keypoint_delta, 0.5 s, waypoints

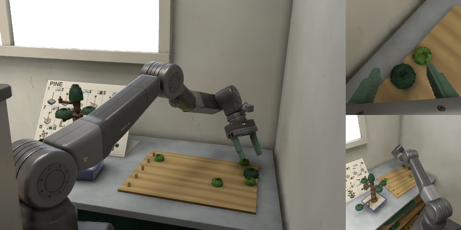R 285 464 1064, 31 79 -53, -86 0 -51, 68. Base. Camera 555, 1 29 96, 100 -2 0

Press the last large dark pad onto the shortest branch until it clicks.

R505503500501499502501500501 B500500500
